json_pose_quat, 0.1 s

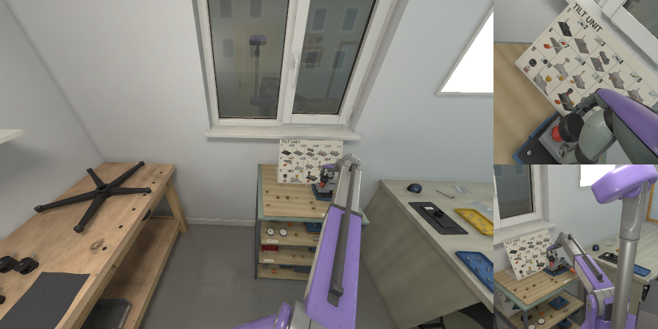R 676 -489 134, 0 0 -100, 100 -10 0, 59, tips 15 11 122, 24 84 123, 6 86 123, -8 32 78, -18 32 70. Base. Camera 41 150 798, 79 -18 -59, -23 -97 0
{"arm": {"position": [0.676, -0.489, 0.134], "rotation": [0.001, -0.741, -0.671, 0.002], "gripper": 0.059, "thumb": [0.015, 0.011, 0.122], "index": [0.024, 0.084, 0.123], "middle": [0.006, 0.086, 0.123], "ring": [-0.008, 0.032, 0.078], "little": [-0.018, 0.032, 0.070]}, "base": [0.000, 0.000, 0.000]}

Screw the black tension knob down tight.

{"arm": {"position": [0.676, -0.488, 0.134], "rotation": [0.000, -0.741, -0.672, 0.002], "gripper": 0.058, "index": [0.024, 0.083, 0.123], "middle": [0.007, 0.084, 0.123], "ring": [-0.009, 0.031, 0.077], "little": [-0.018, 0.033, 0.071]}}
